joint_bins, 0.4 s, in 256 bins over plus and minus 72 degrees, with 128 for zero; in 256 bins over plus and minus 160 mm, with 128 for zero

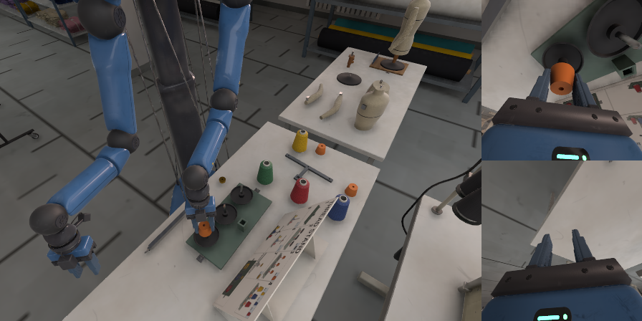R joints 46 14 88 5 -91 -22, 433 -551 134, 19 -8 -98, 40 92 0, 40. L joints -47 30 57 -5 -75 23, 479 -192 91, 20 -9 -98, 43 90 0, 44. Torso joints 759. Base. Camera 901 -305 884, -57 36 -74, 55 84 -1

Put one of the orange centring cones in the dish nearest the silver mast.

128 128 128 128 128 128 110 128 130 116 128 137 129 82 128 128 128 128
